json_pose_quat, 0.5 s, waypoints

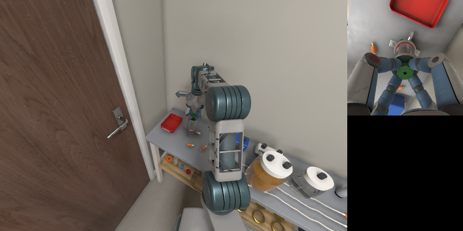R 594 264 154, 0 0 -100, 81 -58 1, 25, tips 0 -23 156, 23 0 157, 0 21 157, -21 0 157. Base. Camera 17 190 723, 67 23 -71, 33 -95 0
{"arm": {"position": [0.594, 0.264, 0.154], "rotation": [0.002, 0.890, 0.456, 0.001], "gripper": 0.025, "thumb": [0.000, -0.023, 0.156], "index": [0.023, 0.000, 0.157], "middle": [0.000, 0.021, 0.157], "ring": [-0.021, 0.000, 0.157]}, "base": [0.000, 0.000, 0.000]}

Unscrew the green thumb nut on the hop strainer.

{"arm": {"rotation": [0.001, 0.533, 0.846, 0.000], "gripper": 0.011, "thumb": [0.000, 0.003, 0.142], "index": [-0.016, 0.000, 0.130], "middle": [0.000, -0.017, 0.131], "ring": [0.016, 0.000, 0.131]}}
